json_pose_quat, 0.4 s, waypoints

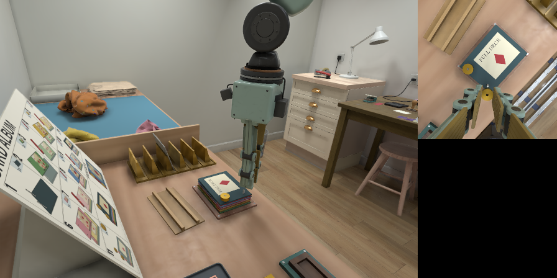R 580 -571 893, 0 -1 -100, -83 -55 0, 21. Base. Camera 927 -168 1218, -45 -80 -40, -88 48 3
{"arm": {"position": [0.580, -0.571, 0.893], "rotation": [0.003, 0.881, -0.473, 0.001], "gripper": 0.021}, "base": [0.000, 0.000, 0.000]}

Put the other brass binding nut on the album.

{"arm": {"position": [0.584, -0.579, 0.879], "gripper": 0.018}}
